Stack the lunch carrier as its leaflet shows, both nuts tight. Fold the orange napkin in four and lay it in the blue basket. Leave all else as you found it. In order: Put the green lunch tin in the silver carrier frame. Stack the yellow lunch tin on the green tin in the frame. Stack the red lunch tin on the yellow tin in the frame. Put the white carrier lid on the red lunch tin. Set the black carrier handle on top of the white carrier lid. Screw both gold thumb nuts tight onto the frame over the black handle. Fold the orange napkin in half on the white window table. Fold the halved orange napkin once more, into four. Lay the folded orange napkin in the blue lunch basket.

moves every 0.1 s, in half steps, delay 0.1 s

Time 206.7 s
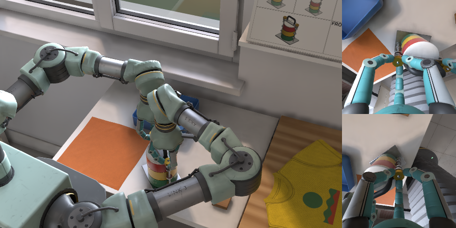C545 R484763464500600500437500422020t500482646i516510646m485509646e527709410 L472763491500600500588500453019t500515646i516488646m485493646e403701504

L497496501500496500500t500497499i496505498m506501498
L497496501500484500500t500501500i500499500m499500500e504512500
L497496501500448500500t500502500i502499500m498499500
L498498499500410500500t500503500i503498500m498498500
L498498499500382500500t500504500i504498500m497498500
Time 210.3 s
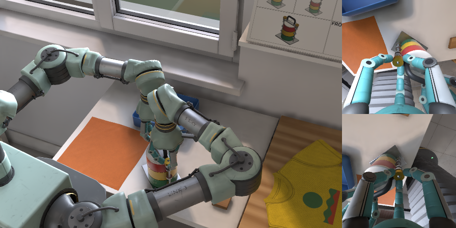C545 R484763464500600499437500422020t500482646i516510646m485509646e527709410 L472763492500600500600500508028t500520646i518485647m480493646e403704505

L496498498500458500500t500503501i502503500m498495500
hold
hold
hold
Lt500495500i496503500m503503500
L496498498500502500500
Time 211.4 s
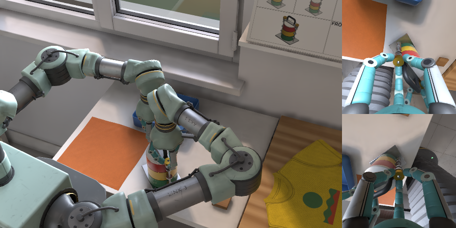C545 R484763464500600499437500422020t500482646i516510646m485509646e527709410 L472763492499600500597501525023t500517647i518489647m483490647e403704505

L496496498499588497500t500493497i491507496m507503497
L496496500499592497500t500487495i484511492m513507492
L496498500501588498500i483511492m514507492
L496498498500560500500i486510493
L496496498500530500500i488512493m515502493
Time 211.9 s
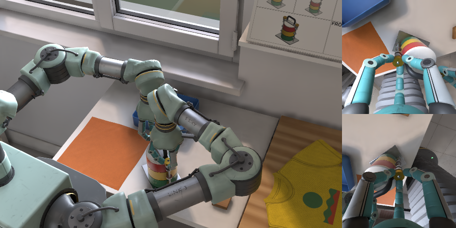C545 R484763464500600499437499422020t500483646i516510646m485509646e527709410 L472763492500600500591500460019t500516646i514487646m483495646e403702504

Lt500489495i488514492m517501492
Lt500487494i487516491m519502491
Lt500486493i485517490m521502490
Lt500485493i484518489m522502489
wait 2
L497494501i485519489m522501490
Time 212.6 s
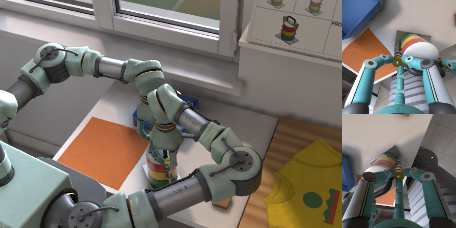C545 R484763464500600499437500422020t500483646i516510646m485509646e527709410 L472763492500600500588500453018t500515646i514487647m484495646e403701504

hold
hold
L497494501500496500500t499489494i486512492m515504492
L497494501500484500500t500496498i496505498m506500498
L497494501500450500500t500501500i501500500m499500500e504512500
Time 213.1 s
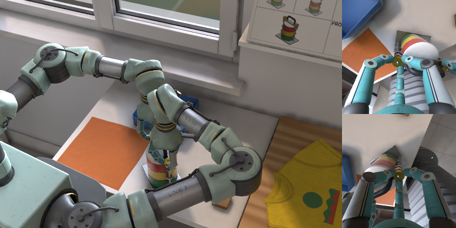C545 R484763464500600499437500422020t500482646i516510646m485509646e527709410 L472763492499600499590500456019t500515646i514487647m483495646e403701504

L496496500502412501500t500502500i502499500m499499500
L496496500502384501500t500503500i502499500m498499500
L496498498500380500500t500503499i503498499m497499499
L496498498500416500500t500506499i505499499m496496499
L496498498500458500500t500505500i503501500m497495500
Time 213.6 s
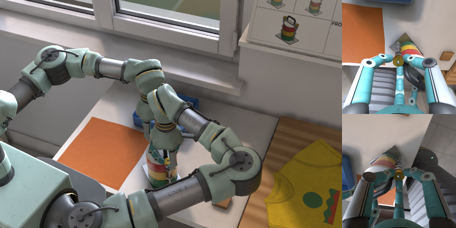C545 R484763464500600499437500422020t500482646i516510646m485509646e527709410 L472763492500600499595501531028t500521646i519485646m481491646e403704505

Li502502500m496496500
Rt499510496i485493493 L499498497
Rt499510496 Lm498498500
Rt499510496 Lt500497500i497503500m502501500
Rt499510495 Lt500496500i496503500
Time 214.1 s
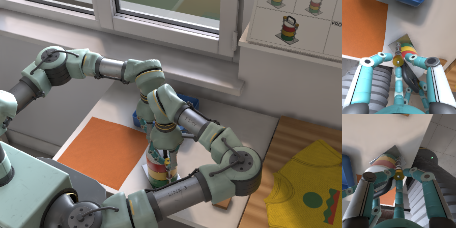C545 R484763464500600499437500422020t500482646i515510646m485509646e527709410 L472763492500600500593501535033t500523646i521487646m477486646e403704505

L496498498500502500500t500496500m503502500
Lt500496500i496503500m503502500
L496496498500508500500t500496500i500501500m503503500
L499496497501530498500t500496501i501500500m503503501
L499496497501554498500t500501500m504503500
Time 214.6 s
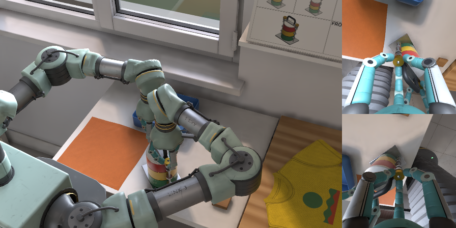C545 R484763464500600499437499422020t500483646i515510646m485509646e527709410 L472763492499600500596501529025t500518647i518489647m481489647e403704505

L496498498500576500500m504502500
Rt499510496i485492492 L496498498500586500500m505503500e504498497
L496498500500592500500t500496499i495503498m504502498
L498498499498588499500t500490496i488507494m510506494
L497498501498562499500t500485494i482510491m517509490
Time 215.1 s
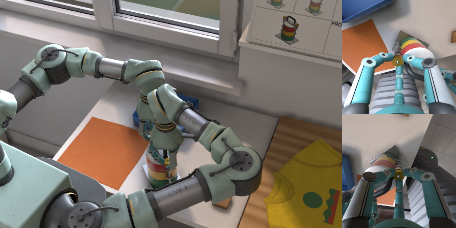C545 R484763464500600500437500422020t500482646i515510646m485509646e527709410 L472763491499600500594501465020t500516646i517489646m484493646e403702504

Lt500490496i487509493m514505493
Lt500492496m515503493
Lt500491496i488513493m517503492
Lt500489494i486514491m519504490
Rt499508496i489494494m509495496 Lt500491496i489510494m515505493
R496498498501502498500t500503499i496498498m503498499 L496496498501496498500t500497499i496503498m505501498
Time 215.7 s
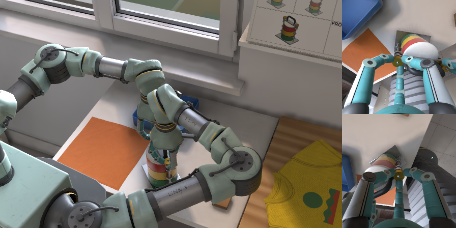C545 R484763464500600500437500422020t500482646i515510646m485509646e527709410 L472763492500600499588500453019t500515646i516488646m484495646e403702504

R496498498501508498500t500499500i501500500m499500500 L496496498501484498500t500501500i501499500m499500500
R496498498500526500500t500498500i502501500m498501500 L496496498500448500500t500502500i502499500m498499500
R498498499500548500500t500497500i502502500m497502500 L498496499499410502500t500503500i503498500m497498500
R498498499500562500500t500496500i503502500m497502500 L498498499501384503500t500504500i503498500m497498500
R497496501501564498500 L496498498502380501500t500506500i504499500m497496500
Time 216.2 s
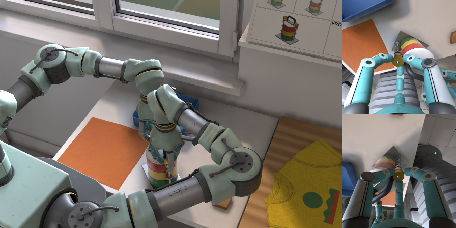C545 R484764464500600500423500436026t500479646i518511646m483511646e527710410 L472763492500600499599500489025t500518646i518486646m481493646e403703505

R496496498500544500500m498501500 L496498498500416500500i503500500m498496500e504520502
R496496498500522500500t500499500m498501500 L496498500500458500500i501502500m499497500
Rt500499500i501500500 Lm499498500
R498498499 Lt500501500
Rm499500500
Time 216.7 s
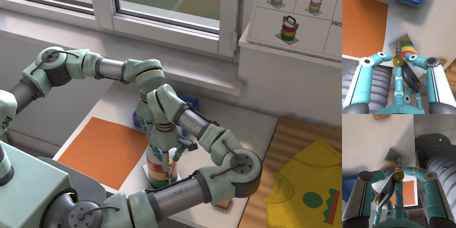C545 R484763464500600500409500457032t500476647i521512647m480513646e527712410 L472763492499600500593501536033t500524646i521487646m479487646e403705505

Lm499500500
Lm499500500
Lm499500501
hold
Lm500501500
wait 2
Rt500505500i496497500m504497500 L496498498t500496500i497502500m504503500
R497498501500498500500 L496500498501502498500
Rt500505500i496497500 Lt500496500i497503500m504503500
R497498501500492500500t500505500i496498500m504498500 L498498499500508500500t500496500i496502500m505503499
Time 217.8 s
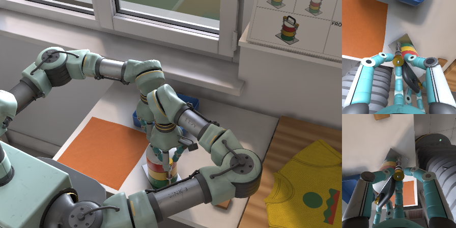C545 R484763464500600500410500457024t500480647i517510647m482510646e527712410 L472763492500600500594500535027t500521646i519489646m482489647e403705505

R496498500500470500500t500501500i496498500m504498500 L498498499500528500500t500496500i496502500m505503499
R496498498500442500500i499500500m502499500 L498498499500554500500t500496500i501500500m504503500
R496498498500418500500t500506497i492495496m507496497 L498498499500576500500t500496500m499500500
R498498499500406500500t500512494i486490491m514493492 L498498499500586500500t500497499i494505498m504502498
R497496501500402500500t500517492i482487488m519490489 L496496498498592499500t500493496i486509493m512506493
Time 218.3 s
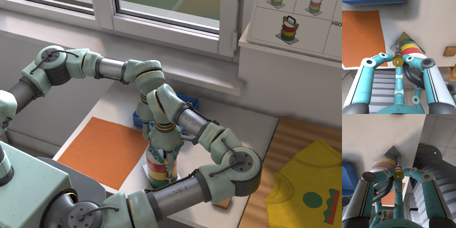C545 R484764464500600499438500421020t500482646i514512646m484508646e527709410 L472763492499600500600501493023t500517647i519489647m483491647e403703504

R497496501500406500500i484485489m518492489 L496496498498588499500t500489494i481511490m519509490
R496496500500434500500i488482491m520494490 L496496500499562497500m518507491
Rt500515493i490478490m520496490 L496496500501530498500i484513491m518504492
R498494499i490477489m519498491 Lm518502492
Li485513491m519502492
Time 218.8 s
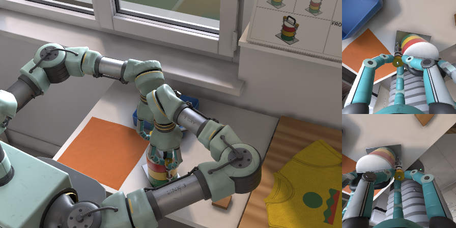C545 R483764464500600499478499402019t500482646i512514646m485505645e527707410 L472764492500600500588500453019t500515646i515488646m484495646e403702504

Ri490476489m519499491 Lt500489495i484514490m520502491
Rt500511495i489484492m514499494 L498496499500498500500t500491496i487511493m516502493
R498496499500504500500t500504498i497494498m505499498 L498496499500494500500t500497499i495504498m505501498
R498496499500516500500t500499500i500501500m499500500 L498496499500484500500t500501500i500499500m499500500
R498496499500552500500t500498500i501501500m498500500 L497496501500448500500t500502500i501499500m498499500
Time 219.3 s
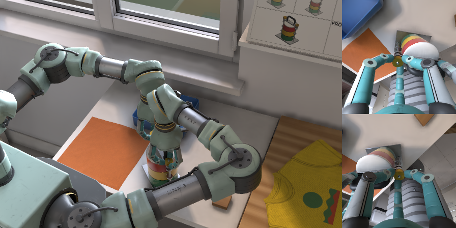C545 R484764464500600499474499403021t500481647i513515646m484506646e527707410 L472763492500600500590500456021t500516646i517488647m483494646e403702504

R498496499501592498500t500497500i502501500m497501500 L496496500500410500500t500503500i502498500m498499500e505522503
R496498498501618498500t500497500i503502500m496501500 L496498498500384500500t500504499i503498499m497498499
R496498498501620498500t500496500i505500500m496504500 L496498498500382500500t500505500i504499500m497496500
R496498498500584500500i505498500m497505500 L496498498500416500500t500505500
R496496498500542500500t500499500i504497500 L496498498500458500500t500503501i501501500m499497501
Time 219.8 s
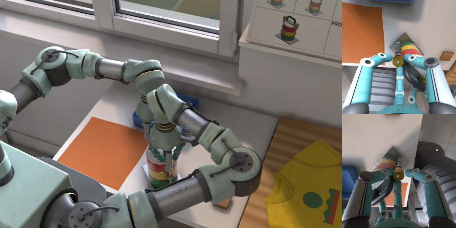C545 R484763464500600500414500449031t500476647i518515646m479509646e527711410 L472763492500600500595500531031t500523646i521486647m480489646e403705505

Ri503498500m499502501 Lm499498501
Rm500501501 Li500501500
Ri501499500 Li500501500m499499500
R497498501t500504500i497497500m504499500 Lt500496500i497503500m504503500
R499498502t500505500i496497500m505498500 Lt500495500i496503500m505503500
R500498500500498500500t500505500m505497500 L498496499500502500500t500495500i496503500
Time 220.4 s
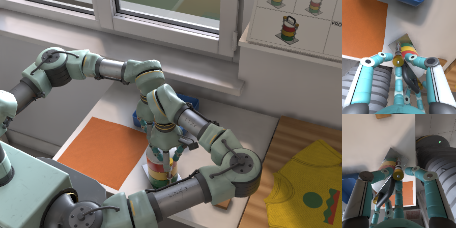C545 R484763464500600499411500454027t500479647i519511647m481511647e527711411 L472763492500600499593500536028t500521647i519489647m481488647e403706505

Rt500501500i496497500m505497500 Lt500495500i495503500m505504499
R498496499500492500500i496497500m505497500 L498498499500508500500t500495500i500500499m505504500
R498496499500470500500i500499500m503499500 L498498499500528500500t500499500i500500499m505504500
R498498499500446500500t500508497i492496496m508495496 L498498499501554498500t500497498i494504497m503503498
R498498499500424500500t500515494i484491491m516491490 L497498501501574498500t500492496i486509494m510506494
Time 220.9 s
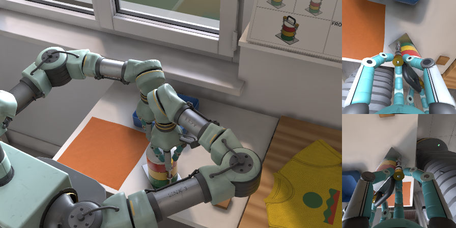C545 R484763464500600499421500439022t500481647i516510647m484508647e527710410 L472763491499600499598501520022t500517647i518488647m485492648e403705505

R498498499500412500500t500513494 L497498501501586498500t500487494i481512491m515508490
R498496499500406500500i487489492m517494491 L497496501500592500500i483514491m518506490
R498496499500408500500t500512494i486485490m520496489 L498496499500590500500t500486493i484516489m522505488
R496496498500436500500t500514493i486482489m524498488 L498496499500562500500t500485492i483519488m525505487
R496496498t500516492i487478488m527498486 Lt500484492i483520487m526505486
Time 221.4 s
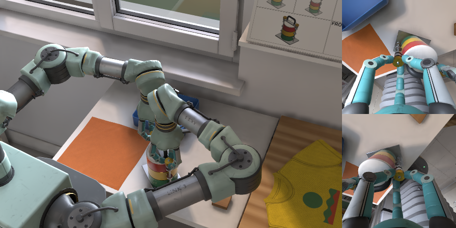C545 R484764464500600500475500403019t500483646i511515646m484502645e527707410 L472763492499600500590501457019t500516646i514487646m484495646e403702504

Ri488477488m525500488 Lm526504486
R498496499500498500500i488476488
Ri488476487m524499488
hold
Rt500518491i486475486m523496488
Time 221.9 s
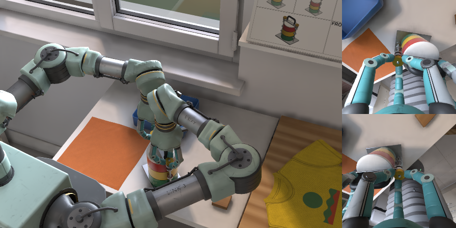C545 R484763464500600500478500402018t500482646i513513646m487506645e527707410 L472763492499600500589501454018t500515646i517490647m486492646e403701504

R501498498t500519490i484475484m523494487
R501498498500506500500m521491487
R501498498500530500500i481478485m520490488
R501498498500558500500 Li479516487m523506487
R501498498501582498500i480480485m518490489
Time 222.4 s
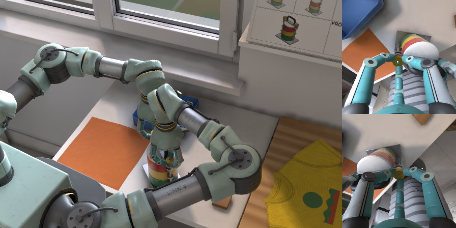C545 R484763464500600500463500407018t500482646i517508646m491510645e527708410 L472763492500600500589500454018t500516646i517491647m486492646e403701504

R501498498501596498500i479482485m516488489
R501498498498600499500i477484484m514486489
R501498498500596500500
R500498496500568500500i476486484m513484489
R500498496
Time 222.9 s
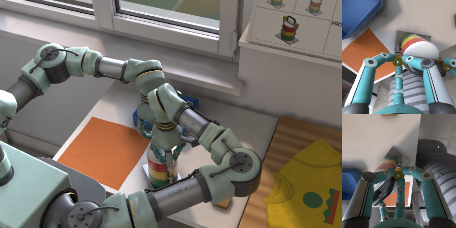C545 R484763465500600500412500452018t500482646i518506646m492511645e527712410 L472763492500600500589500454018t500516646i517491647m487492646e403701504

Rm512483489
R500498496498504499500 Lm523505487
Ri477486484m512481489
Lt500488494i483512490m518504491
Rt501520489i477487485m512481489 L496498500500496500500t500496498i494504497m506502497
